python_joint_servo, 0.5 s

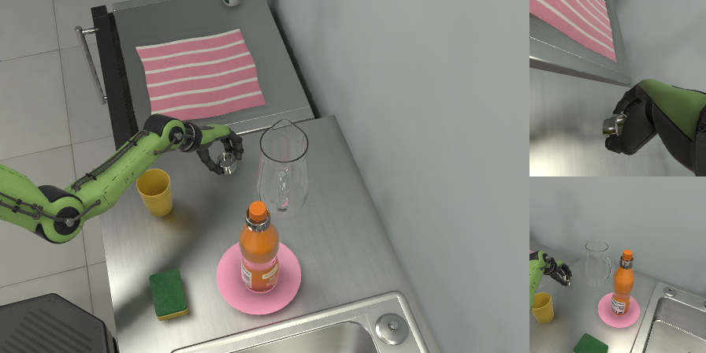R joints 15 22 71 -49 -6, 563 -413 38, -1 -42 -91, 100 -2 0, 38, tips 15 21 124, 21 74 125, 4 75 126, -12 69 122. Torso joints 924. Camera -133 -930 1232, 49 29 -82, 49 -87 -1
arm.servo_j([0.264, 0.386, 1.244, -0.850, -0.100])
arm.gripper.move(0.038)
arm.move_thumb(0.015, 0.021, 0.124)
arm.move_index(0.021, 0.074, 0.125)
arm.move_middle(0.004, 0.075, 0.126)
arm.move_ring(-0.012, 0.069, 0.122)
torso.move(0.924)

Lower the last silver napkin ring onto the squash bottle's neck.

arm.servo_j([-0.108, 0.571, 1.681, -0.977, 0.194])
arm.gripper.move(0.023)
arm.move_thumb(0.017, 0.051, 0.114)
arm.move_index(0.021, 0.055, 0.120)
arm.move_middle(0.005, 0.063, 0.122)
